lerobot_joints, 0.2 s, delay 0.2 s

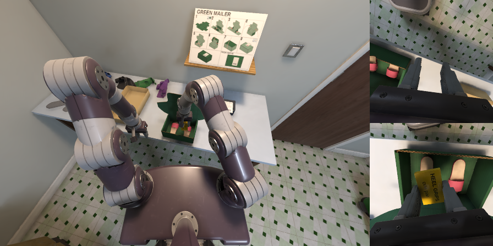R joints -26 57 -6 99 -1 30 25, 464 0 925, 0 0 -100, -1 100 0, 44. L joints 13 25 5 133 2 16 -15, 346 248 995, 1 0 -100, 1 100 0, 40. Torso joints 783. Base. Head 0 57. Camera 14 -5 1645, 54 0 -84, 0 -100 0
{"right_j1.pos": -25.6, "right_j2.pos": 56.9, "right_j3.pos": -5.9, "right_j4.pos": 98.5, "right_j5.pos": -0.5, "right_j6.pos": 30.3, "right_j7.pos": 25.4, "right_grip.pos": 47, "left_j1.pos": 12.8, "left_j2.pos": 25.3, "left_j3.pos": 5.3, "left_j4.pos": 133.0, "left_j5.pos": 2.0, "left_j6.pos": 15.7, "left_j7.pos": -15.1, "left_grip.pos": 43, "t1.pos": 782.8, "forward.pos": 0.0, "left.pos": 0.0, "turn_left.pos": 0.0, "pan.pos": 0.1, "tilt.pos": 57.1}

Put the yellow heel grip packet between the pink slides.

{"right_j1.pos": -25.5, "right_j2.pos": 56.9, "right_j3.pos": -5.9, "right_j4.pos": 98.5, "right_j5.pos": -0.4, "right_j6.pos": 30.3, "right_j7.pos": 25.3, "right_grip.pos": 45, "left_j1.pos": 12.6, "left_j2.pos": 25.4, "left_j3.pos": 5.3, "left_j4.pos": 132.9, "left_j5.pos": 1.9, "left_j6.pos": 15.8, "left_j7.pos": -14.9, "left_grip.pos": 43, "t1.pos": 782.8, "forward.pos": -7.2, "left.pos": 84.4, "turn_left.pos": -7.8, "pan.pos": 0.2, "tilt.pos": 57.1}
